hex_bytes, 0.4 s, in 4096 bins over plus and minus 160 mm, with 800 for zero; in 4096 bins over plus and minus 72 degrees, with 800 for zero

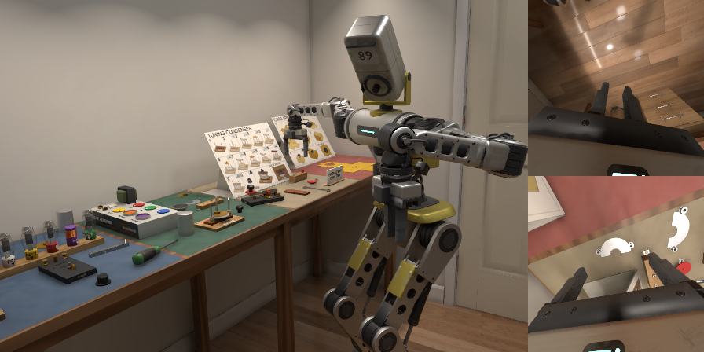R 141 394 2277, 1 100 0, 72 -1 -70, 110. L 271 355 979, 1 100 0, 34 0 -94, 26. Base. Camera 501, -1 21 98, 100 4 0

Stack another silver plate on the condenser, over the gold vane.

8187E6A9480080182100E800800800800800800C3E800800800
